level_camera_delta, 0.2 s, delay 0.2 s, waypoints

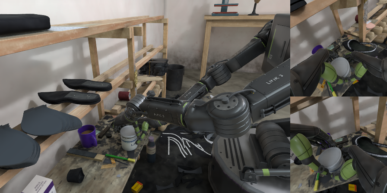R -69 531 689, -57 58 -58, -71 1 70, 64, tips 15 9 124, 21 89 125, 3 87 125, -12 83 122, -27 85 109. L -73 481 678, 15 96 21, 80 0 -60, 76, tips 15 -4 126, 21 -94 126, 4 -96 125, -13 -91 121, -28 -93 108. Camera 871, -1 42 91, 100 1 0

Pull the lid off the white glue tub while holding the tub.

R501500500500501499486t503532494i500478498m501494499r500500500l500500500 L500480500500499500486t502473499i500517501m500510501r500502500l500499500
